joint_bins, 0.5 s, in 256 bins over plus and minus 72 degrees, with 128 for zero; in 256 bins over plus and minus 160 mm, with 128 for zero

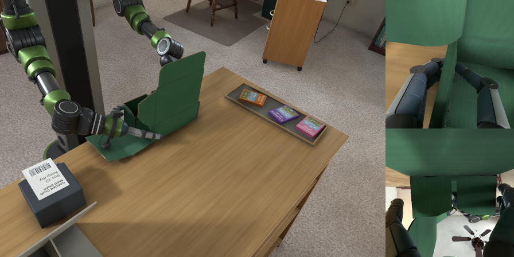R joints 12 -1 85 73 -59 163, 511 -96 52, 1 90 -44, -100 -2 -6, 126, tips 0 -95 133, 12 90 136, -12 92 134. L joints -13 -10 99 35 -43 73, 557 107 20, 73 12 -68, 9 -99 -8, 6, tips 0 17 144, 12 -6 146, -12 -5 144. Torso joints 692. Base. Camera 1101 -571 746, -45 57 -68, 73 68 9

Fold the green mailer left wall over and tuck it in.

140 130 131 127 116 129 255 128 130 129 128 128 128 128 127 129 128 127 131 127 126 130 0 128 127 128 128 129 128 128 130 127 128 128 128 128
